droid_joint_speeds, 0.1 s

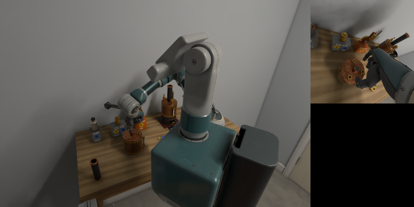R joints 116 45 -117 130 -103 101 -35, 435 -180 152, 3 3 -100, 44 -90 -1, 42, tips 15 8 119, 15 86 119, 6 44 74, -10 40 66, -21 39 59. Torso joints 688. Base. Camera -63 354 701, 48 -73 -49, -83 -56 0

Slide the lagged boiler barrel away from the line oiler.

[0.00, 0.00, 0.00, 0.00, 0.00, 0.00, 0.00, 0.57, 0.000, 0.000, 0.000, 0.000, 0.000, 0.000, 0.000, 0.000, 0.000, 0.000, 0.000, 0.000, 0.000, 0.000, 0.000, 0.000, 0.000, 0.000, 0.00]
